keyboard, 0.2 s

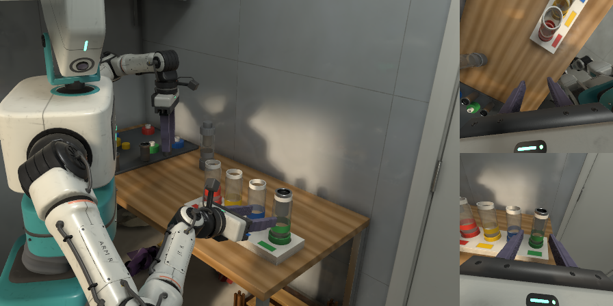R 95 567 960, 66 31 69, 73 0 -69, 68. L -174 506 1279, 1 100 0, -9 0 -100, 59. Camera 1547, 1 38 92, 100 -4 0

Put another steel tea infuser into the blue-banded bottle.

L> a37 f5 w30
